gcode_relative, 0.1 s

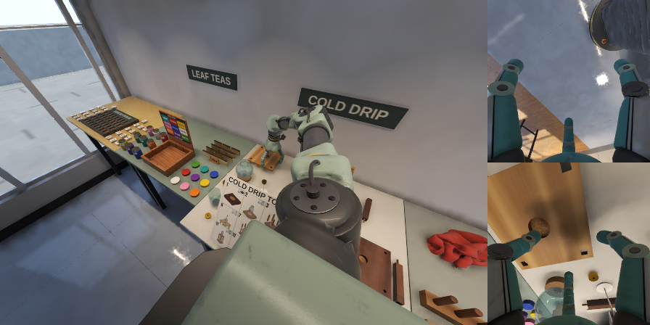R 324 -739 63, 3 -3 -100, -70 71 -4, 96, tips 0 -56 147, 48 28 147, -48 28 147. L 96 538 373, 0 0 -100, 0 -100 0, 142, tips 0 82 147, 71 -41 147, -71 -41 147. Base. Head -57 43. Camera 69 -71 697, 40 -61 -69, -84 -55 0

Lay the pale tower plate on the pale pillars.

T1 G91 G1 X0.0 Y0.9 Z-9.7 A0.0 B0.0 C0.0 S96.2
